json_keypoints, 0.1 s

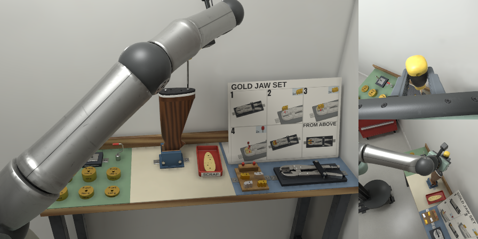R 635 -416 462, 74 38 -56, 46 -89 0, 33. Camera -435 -286 821, 86 -8 -51, -10 -100 -1
{"arm": {"points": [546.2, -461.2, 528.4, 622.9, -392.3, 461.6, 646.9, -439.1, 461.6]}}

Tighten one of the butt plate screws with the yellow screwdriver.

{"arm": {"points": [546.1, -461.3, 523.5, 630.3, -406.9, 456.8, 639.4, -424.7, 456.8]}}
